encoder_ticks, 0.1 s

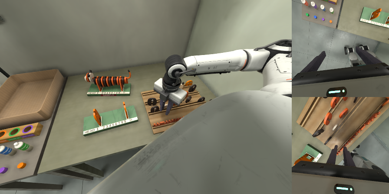R joints 63 79 -76 132 -103 84 134, 318 -315 120, 0 0 -100, -99 -17 0, 24. L joints 116 64 -89 118 -68 106 -123, 360 280 343, 0 0 -100, 0 -100 0, 128. Torso joints 372. Base. Head -38 49. Camera 131 -48 587, 51 -40 -76, -61 -79 0
2764,2942,1182,3548,881,3006,3569,24,3368,2776,1033,3390,1274,3249,650,128,372,0,0,2048,1617,2609

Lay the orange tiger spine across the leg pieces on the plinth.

2748,2972,1184,3560,877,2989,3663,24,3368,2776,1033,3391,1274,3249,651,128,372,0,0,2048,1617,2609
